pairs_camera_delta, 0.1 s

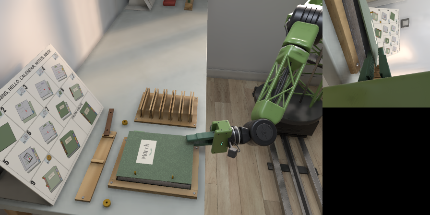R 76 107 820, -99 10 -7, -2 -71 -70, 13. Base. Camera 659, 1 -77 -64

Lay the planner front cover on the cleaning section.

position x=+0 y=+0 z=+0 rotation rx=-0.1 ry=-0.1 rz=+0.1 grip=+4
